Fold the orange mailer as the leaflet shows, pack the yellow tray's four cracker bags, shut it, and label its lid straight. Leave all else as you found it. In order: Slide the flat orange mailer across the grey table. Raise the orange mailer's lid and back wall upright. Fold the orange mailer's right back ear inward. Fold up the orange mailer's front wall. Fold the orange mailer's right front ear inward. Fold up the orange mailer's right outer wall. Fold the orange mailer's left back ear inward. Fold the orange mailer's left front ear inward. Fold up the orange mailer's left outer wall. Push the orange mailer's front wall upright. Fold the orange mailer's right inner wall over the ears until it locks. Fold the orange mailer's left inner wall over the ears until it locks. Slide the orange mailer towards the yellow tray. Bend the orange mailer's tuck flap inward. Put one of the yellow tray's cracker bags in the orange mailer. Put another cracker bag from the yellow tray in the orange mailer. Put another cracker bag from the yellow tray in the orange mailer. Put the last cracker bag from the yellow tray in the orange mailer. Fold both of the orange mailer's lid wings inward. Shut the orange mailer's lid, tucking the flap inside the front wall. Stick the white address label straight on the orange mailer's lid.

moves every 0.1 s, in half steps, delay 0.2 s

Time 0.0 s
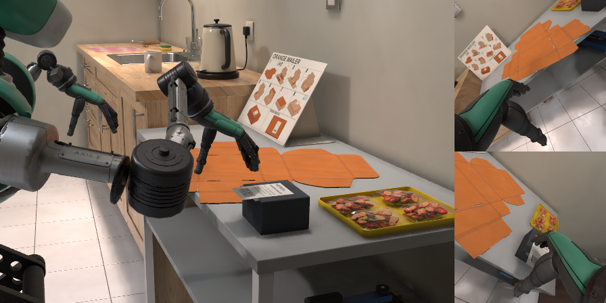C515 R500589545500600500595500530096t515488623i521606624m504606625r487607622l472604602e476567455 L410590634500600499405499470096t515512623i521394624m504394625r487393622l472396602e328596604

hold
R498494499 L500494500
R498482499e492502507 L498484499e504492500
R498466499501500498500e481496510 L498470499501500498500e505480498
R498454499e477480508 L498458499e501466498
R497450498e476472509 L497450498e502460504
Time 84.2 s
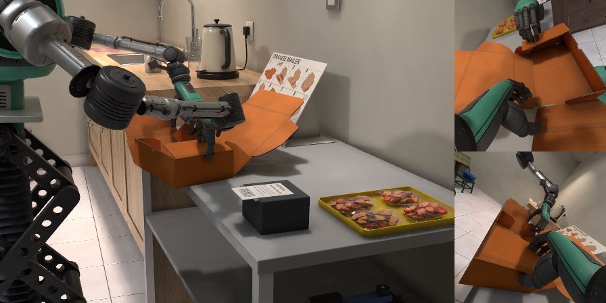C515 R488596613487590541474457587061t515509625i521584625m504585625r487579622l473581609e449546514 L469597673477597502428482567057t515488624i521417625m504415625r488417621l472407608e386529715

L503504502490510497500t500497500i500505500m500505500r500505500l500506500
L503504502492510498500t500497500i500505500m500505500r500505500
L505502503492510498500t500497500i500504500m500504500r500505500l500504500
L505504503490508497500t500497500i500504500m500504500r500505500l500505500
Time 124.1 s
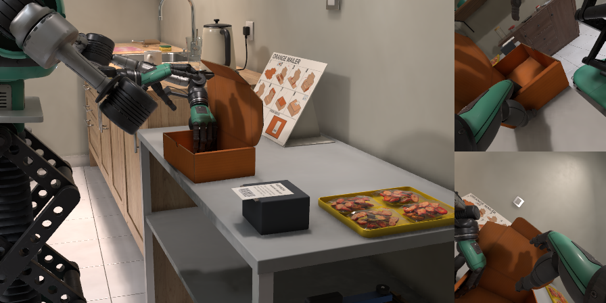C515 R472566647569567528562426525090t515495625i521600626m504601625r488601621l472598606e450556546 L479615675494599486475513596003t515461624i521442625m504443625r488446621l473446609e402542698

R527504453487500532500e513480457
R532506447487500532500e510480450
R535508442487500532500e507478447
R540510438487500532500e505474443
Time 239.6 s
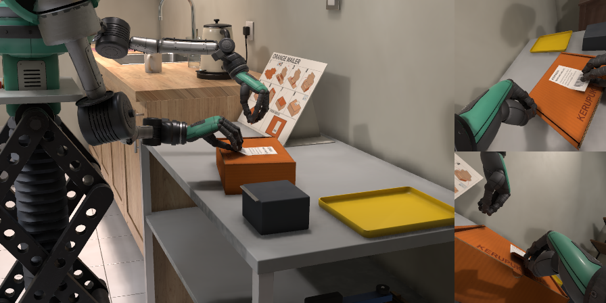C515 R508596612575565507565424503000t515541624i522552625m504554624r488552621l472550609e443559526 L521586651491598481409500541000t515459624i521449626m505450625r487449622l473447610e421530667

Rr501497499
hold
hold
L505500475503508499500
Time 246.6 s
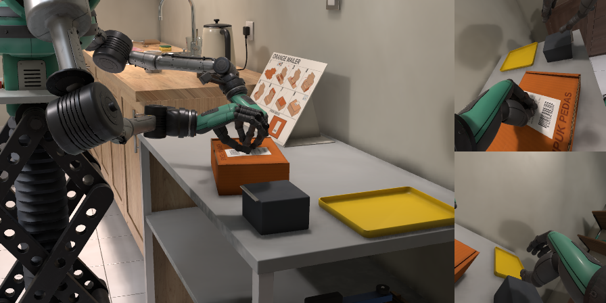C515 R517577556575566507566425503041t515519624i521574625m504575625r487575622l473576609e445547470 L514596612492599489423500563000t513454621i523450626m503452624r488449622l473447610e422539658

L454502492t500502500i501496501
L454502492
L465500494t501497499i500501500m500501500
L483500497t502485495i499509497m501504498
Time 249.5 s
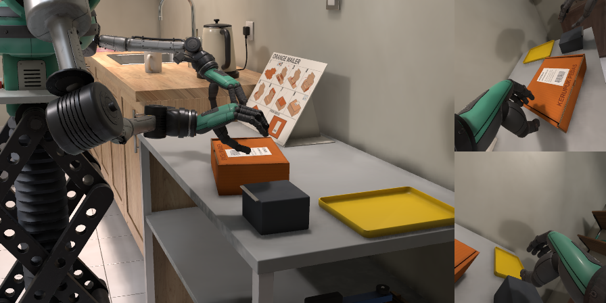C515 R517577556575566507566425503041t515519624i521574625m504575625r487575622l473576609e445547470 L502583650508599486417514553043t513482623i522423628m503426626r488426622l473423609e397529676

L501496595499494493500t501499501
L502498582498496495500
L501500547499498497500
hold
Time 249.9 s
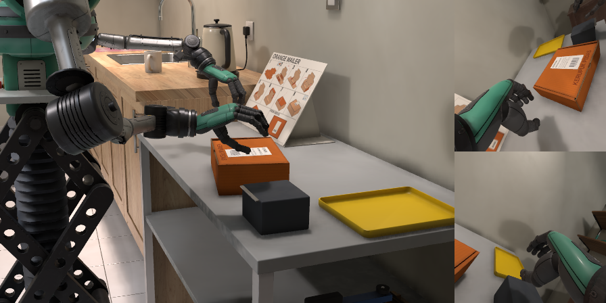C515 R517577556575566507566425503041t515519624i521574625m504575625r487575622l473576609e445547470 L503582671514598485415519549041t514482624i521426626m504426626r488426622l473423609e396528677

hold
hold
hold
hold
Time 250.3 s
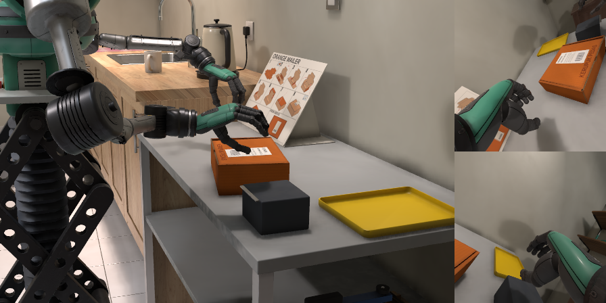C515 R517577556575566507566425503041t515519624i521574625m504575625r487575622l473576609e445547470 L503582677515598485415521549040t514481625i521426626m504426626r488426622l473423609e397528677

hold
hold
hold
hold
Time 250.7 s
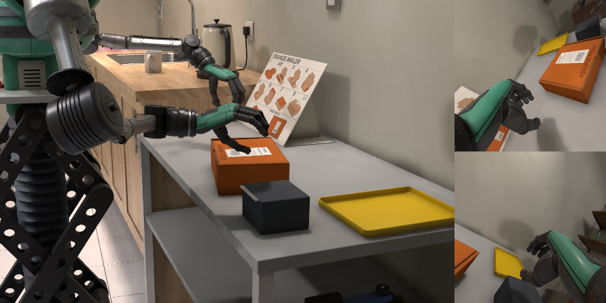C515 R517577556575566507566425503041t515519624i521574625m504575625r487575622l473576609e445547470 L503582677515598485415521549040t514481625i521426626m504426626r488426622l473423609e397528677

hold
hold
hold
hold
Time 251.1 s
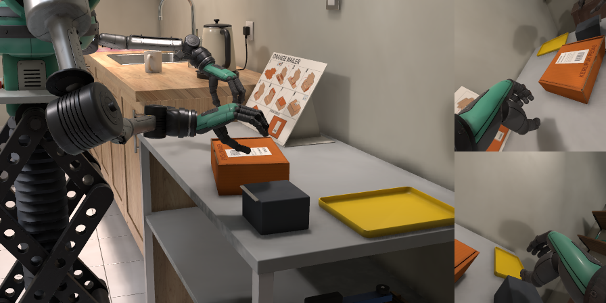C515 R517577556575566507566425503041t515519624i521574625m504575625r487575622l473576609e445547470 L503582677515598485415521549040t514481625i521426626m504426626r488426622l473423609e397528677

done
